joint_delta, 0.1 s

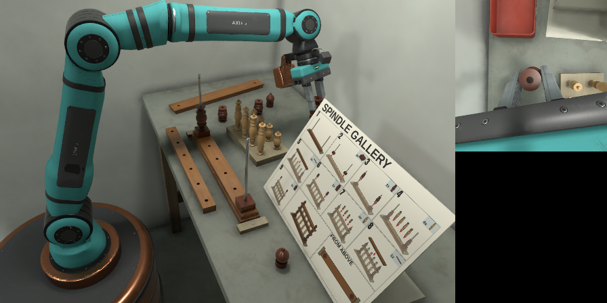R joints -6 15 83 -25 75 -104, 846 -4 175, 19 -39 -90, -90 -44 0, 31. Camera 413 -864 718, 15 78 -61, 98 -19 0

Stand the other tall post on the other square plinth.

R533441532506514458490
